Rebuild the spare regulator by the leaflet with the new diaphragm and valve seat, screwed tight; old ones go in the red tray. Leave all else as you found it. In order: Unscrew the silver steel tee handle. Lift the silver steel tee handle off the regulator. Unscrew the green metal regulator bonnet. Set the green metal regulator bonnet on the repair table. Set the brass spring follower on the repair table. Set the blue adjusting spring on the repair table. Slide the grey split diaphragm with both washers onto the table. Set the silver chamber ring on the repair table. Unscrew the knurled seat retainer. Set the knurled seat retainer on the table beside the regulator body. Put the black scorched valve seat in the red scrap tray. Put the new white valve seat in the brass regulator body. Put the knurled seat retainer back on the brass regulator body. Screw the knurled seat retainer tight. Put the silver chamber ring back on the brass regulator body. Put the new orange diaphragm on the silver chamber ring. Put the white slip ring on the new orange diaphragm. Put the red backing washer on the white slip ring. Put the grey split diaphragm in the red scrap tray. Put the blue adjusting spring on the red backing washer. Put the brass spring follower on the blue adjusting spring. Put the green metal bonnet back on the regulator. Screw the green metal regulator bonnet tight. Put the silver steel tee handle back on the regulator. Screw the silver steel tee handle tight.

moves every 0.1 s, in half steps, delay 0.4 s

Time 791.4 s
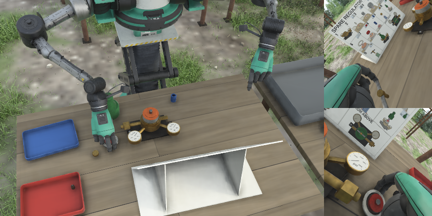C550 R461743412499600499529499404054t515509624i524579626m506578625r490540564l479539558e388678487 L597710464500600500531500595043t515492625i515415625m506455563r490457556l478458551e621677568

Rt500509500r500500497l500500498
R498498500
R498482500i500495500r500501497l500500498
R500460500
R500428500
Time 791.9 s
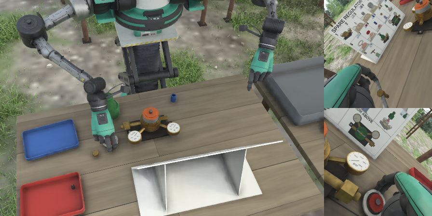C550 R461743412499600499529499404054t515510624i524579625m506578625r490540560l479540555e388678487 L597710464500600500531500595043t515492625i515415625m506455563r490457556l478458551e621677568

R502404502r499501499l500501499e493474505
R515392508e501468496
R532396515
R563422527r500502499l500501499
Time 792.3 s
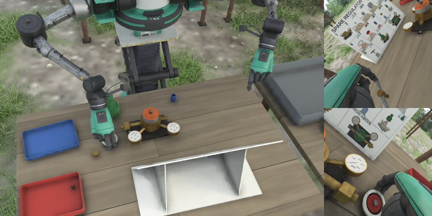C550 R461738412499600499529500404054t515509624i524578625m506578625r490541557l479540552e387676488 L597711464500600500531500595043t515492625i515415625m506455563r490457556l478458551e621677568

R590452537
R605480545
R606494548e562492450
R603504545e565492453
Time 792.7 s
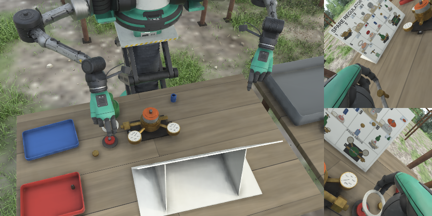C550 R466716414500600499529499404054t515509624i524578626m506578625r490542556l478541552e389671485 L597711464500600500531500595043t515492625i515415625m506455563r490457556l478458551e622677567

R591510540e565494459
R557526526
R523532511
R504524503500500498500t501510499
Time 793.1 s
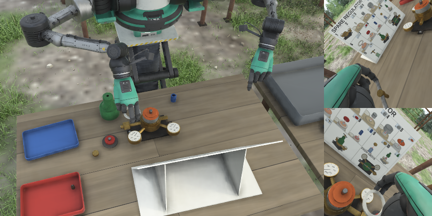C550 R488712423499600499529500404054t515509624i524578626m506578625r490543556l478542551e402669475 L597710464500600500531500595043t515492625i515415625m506455563r490457556l478458551e621677568

R498508502
hold
R500500500
hold
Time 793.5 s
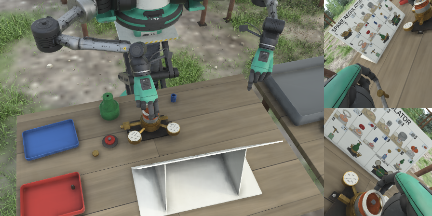C550 R499717428499600500529500404054t515509624i524578626m506578625r490543556l478542551e408671471 L597711464500600500531500595043t515492625i515415625m506455563r490457556l478458551e621677568

hold
hold
hold
R500500500
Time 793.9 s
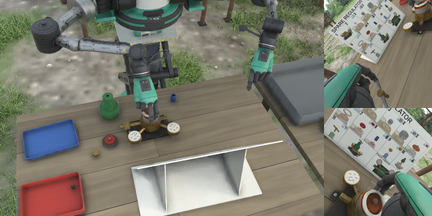C550 R498718428500600500529500404054t515509624i524578626m506578625r490543556l478542551e407671471 L597710464500600500531500595043t515492625i515415625m506455563r490457556l478458551e621677568

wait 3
R500500500
R502504500
R504508501
R502508500
R500508500
R500508500
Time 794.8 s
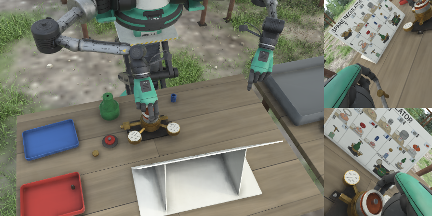C550 R498718428500600500529500404054t515509624i524578626m506578625r490543556l478542551e408671471 L597710464500600500531500595043t515492625i515415625m506455563r490457556l478458551e621677568

R500506500
R500506502
R500500500
hold
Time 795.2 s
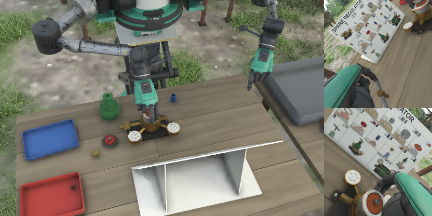C550 R499720428500600499529499404054t515510624i524578626m506578625r490543556l478542551e408672471 L597710464500600500531500595043t515492625i515415625m506455563r490457556l478458551e621677568

hold
R500500502
hold
hold
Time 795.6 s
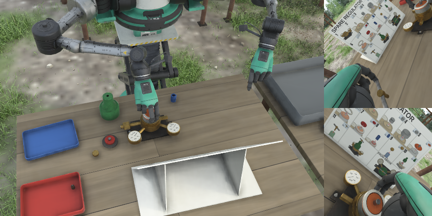C550 R499720428500600499529499404054t515509624i524578626m506578625r490543556l478542551e408672471 L597711464500600500531500595043t515492625i515415625m506455563r490457556l478458551e621677568

Rt501505500i499497500m500497500
Rt500501500i500499500m500499500
Rt500499500i500501500m500501500
Rt500498500i500502500m500502500
Rt500498500i500502500m500502500
Rt500498500i500503500m500503500
Rt500493500i500509500m500510500r500499502l500499501
Rt500490500i500513500m500514500r500498506l501498505
Rt500493500r500499504l500499504
Rt500498500r500497504l501498504
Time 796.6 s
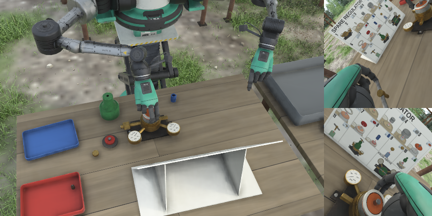C550 R499720428500600500529500404059t515507624i524581626m506581625r490543556l478542551e408672471 L597710464500600500531500595043t515492625i515415625m506455563r490457556l478458551e621677568

Rr500498504l501498503
Rl501499503
hold
Rr500500502l500500501
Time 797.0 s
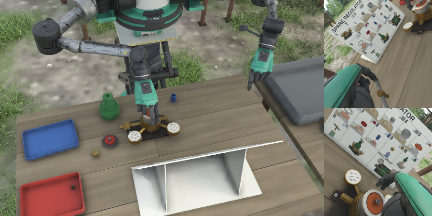C550 R499720428500600500529500404081t515498624i524594626m506594625r490541561l478540555e408672471 L597710464500600500531500595043t515492625i515415625m506455563r490457556l478458551e621677568

Rl500500501
Rr500501501
Rr500501501l500501501
R498490500
R498472500
R483460493
R448460480
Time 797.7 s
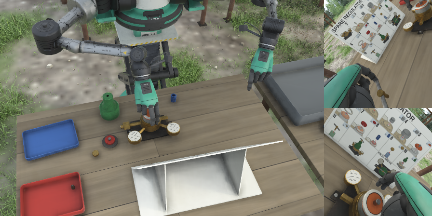C550 R499720428500600500529500404080t515499624i524594626m506594625r490540566l479539559e408672471 L597710464500600500531500595043t515492625i515415625m506455563r490457556l478458551e621677568

R416470466
R395486456
R388502453e436500551
R388516453e442502552
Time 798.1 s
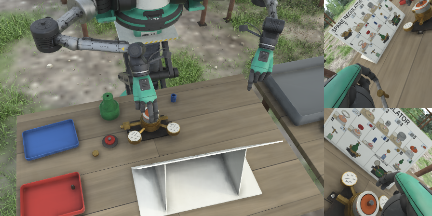C550 R494713426500600499529499404081t515499624i524594626m506594625r490540566l478539560e404670473 L597711464500600500531500595043t515492625i515415625m506455563r490457556l478458551e621677568

R403538460e455510544
R431570472e474516529
R462582484
R485566494500502500500
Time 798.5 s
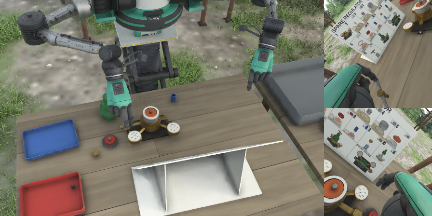C550 R471713416500600500529500404081t515499624i524594626m506594625r490540566l478539560e391670484 L597711464500600500531500595043t515492625i515415625m506455563r490457556l478458551e621677568

R496544501
R500520502
hold
hold
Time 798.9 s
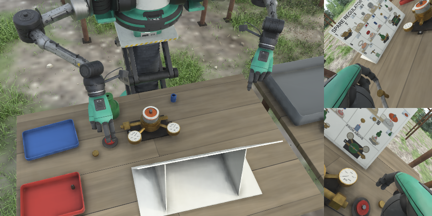C550 R461728412500600500529500404081t515499624i524594626m506595625r490540566l478539560e387674488 L597710464500600500531500595043t515492625i515415625m506455563r490457556l478458551e622677568

hold
hold
R502498500
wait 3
R500498502i500501500
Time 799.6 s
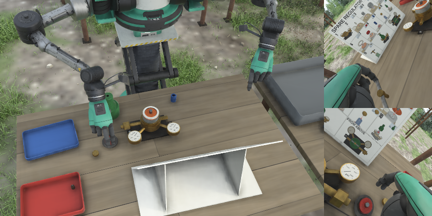C550 R461730412500600500528500404081t515499624i524594626m506595625r490540566l478539560e387675488 L597710464500600500531500595043t515492625i515415625m506455563r490457556l478458551e622677567

Rt500498500i498504500m499489499
Rt500494500i495507499m498464484
Rt500491499i493509498m499456465
Rt500492499i494507498m501466455
Rt500495499i496504499m501485468
hold
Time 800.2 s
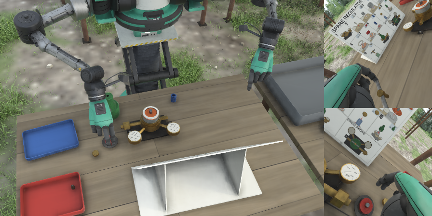C550 R461730412500600500528500404080t515497624i523597626m506587624r490540566l478539560e387675488 L597710464500600500531500595043t515492625i515415625m506455563r490457556l478458551e622677567

Rm501499495
hold
R500506500t500509501i500495501m500500499
R500518500t500515502i500490502
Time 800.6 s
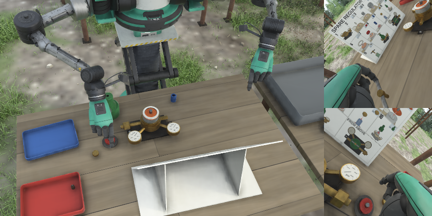C550 R461730412500600500528500404072t515488623i516606624m506544577r490540566l478539560e387675488 L597710464500600500531500595043t515492625i515415625m506455563r490457556l478458551e622677567

R500530500t500515501i500488501
R500534500t500512500i500487500
R500534502t500510500i500488500
R500534502t500505500i500488500
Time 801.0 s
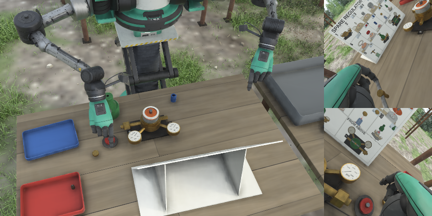C550 R461732412500600500528500404060t515496624i515600625m506543575r490540566l478539560e387675488 L597710464500600500531500595043t515492625i515415625m506455563r490457556l478458551e622677567

R500526502t500505500i500494500
R500514502i500496500
R500502500t500503500
Rt500499500i500498500
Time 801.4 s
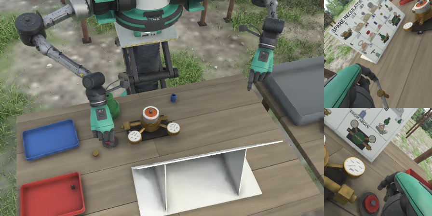C550 R461739412500600500528500404039t515510625i515583625m506543575r490540566l478539560e387677488 L597710464500600500531500595043t515492625i515415625m506455563r490457556l478458551e622677567

Rt500504500i500493500m500500498r500500498l501500499
Ri500495500m501500500r499500500l501500500
Rt500504500i500495500m500500501r500500501
Rt500504500i500495500m500500501r500500501
Rt500504500i500495500
